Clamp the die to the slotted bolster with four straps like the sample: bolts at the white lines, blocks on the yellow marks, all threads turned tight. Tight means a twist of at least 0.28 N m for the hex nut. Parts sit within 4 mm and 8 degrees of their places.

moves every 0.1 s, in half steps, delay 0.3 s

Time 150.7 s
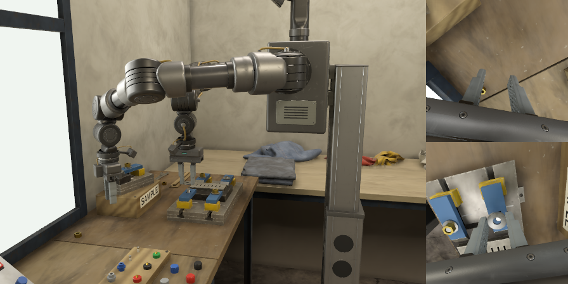C511 R479605583500600500403500524029e490514639 L421607547500600500552500414037e460511508

R504512512
R505524524
R503526520
R500520508
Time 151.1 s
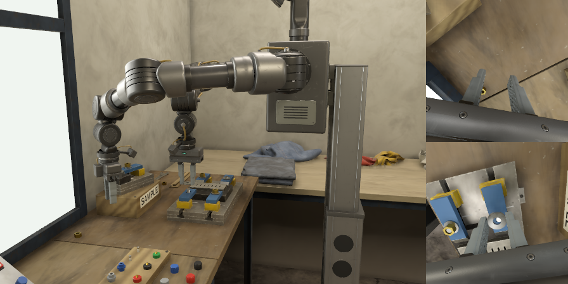C511 R479606584500600500403500524029e490515640 L421607547500600500552500414037e460511508

R500518500
R502518498
R500514498
R500510500
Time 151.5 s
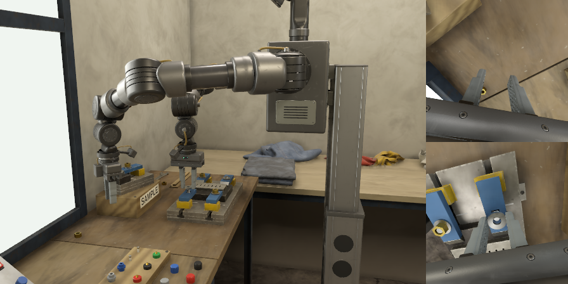C511 R480611587501600500403501524029e491518641 L421607547500600500552500414037e460511508

hold
hold
hold
hold
